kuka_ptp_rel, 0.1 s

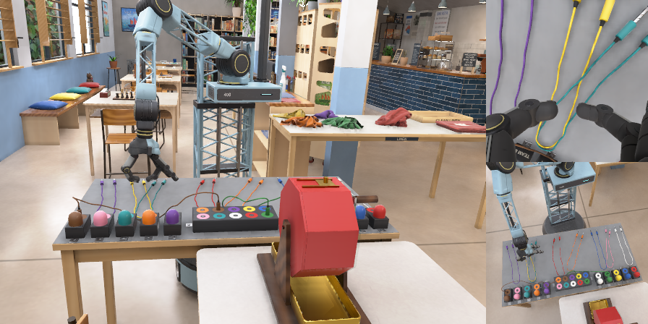R joints 66 60 28 101 122 -29 76, 538 -490 71, 5 -8 -100, -26 96 -9, 24, tips 0 -25 158, 30 122 159, 0 23 160, -30 125 157. Torso joints 642. Base. Camera 1984 -549 614, -91 29 -31, 30 95 4

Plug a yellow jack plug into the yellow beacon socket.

PTP_REL {A1 1.05, A2 0.65, A3 0.82, A4 -0.71, A5 1.01, A6 -0.86, A7 -1.07}
GRIP(24.1)
